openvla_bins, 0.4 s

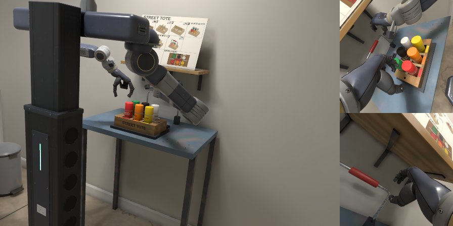R 32 -126 1511, 27 43 86, 34 -88 33, 44, tips 15 17 125, 23 76 126, 6 77 126, -10 40 66, -21 39 60. L -256 -100 1385, -11 96 25, -91 0 -40, 57, tips 15 -11 124, 24 -83 125, 6 -83 125, -10 -40 66, -22 -39 59. Base. Camera 460, 11 -96 -25

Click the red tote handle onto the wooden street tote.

69 113 149 128 128 128 119 128 128 128 128 128 128 128 128 128 128 128 128 128 128 128 70 103 145 130 111 122 152 128 128 128 128 128 128 128 128 128 128 128 128 128 128 128 128 128 128
